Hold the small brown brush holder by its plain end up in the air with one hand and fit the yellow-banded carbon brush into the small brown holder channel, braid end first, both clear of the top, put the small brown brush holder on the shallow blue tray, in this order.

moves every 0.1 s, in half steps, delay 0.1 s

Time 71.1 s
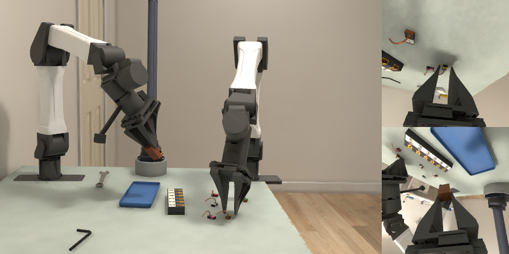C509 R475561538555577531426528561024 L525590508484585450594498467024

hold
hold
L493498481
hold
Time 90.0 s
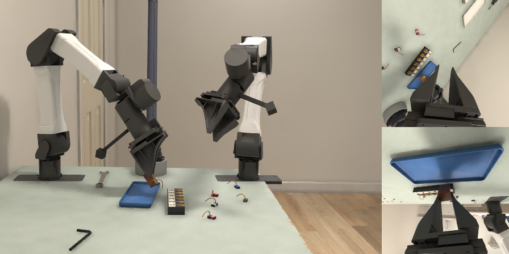C509 R474581541550585485504515599024 L514545515446569453451428451028

R470536511503496501509
R472522504
R470516501499498496509
R463522503499498498500
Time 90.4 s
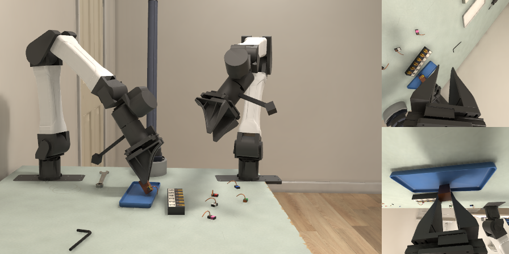C509 R470586543549586487503513599025 L514545515446569453451428451028

R463526503500498500500
R463532505
R462544508503498507509
R460552509507498512500
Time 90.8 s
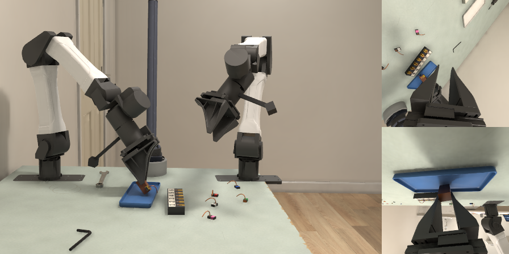C509 R468586542553584486504515599025 L514545515446569453451428451028

R462550508510500515509
R465546509515500516509
R464544512520500518500
R466542511524500519509
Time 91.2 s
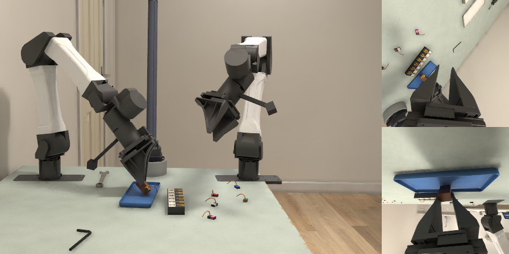C509 R468587542555582486504515599026 L514545515446569453451428451028

R466540513528500517509
R467538515530500517509
R470530516527498515497
hold
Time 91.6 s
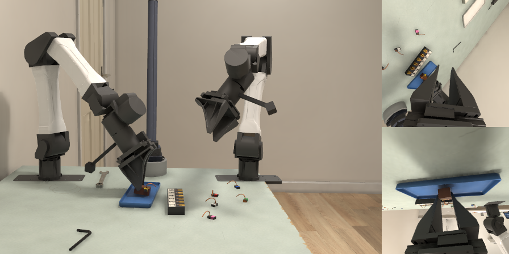C509 R466591541551586492505507600026 L514545515446569453451428451028

R487510511515496507500
R487510511511496507496
R487510511509498507509
R487510511509498507500
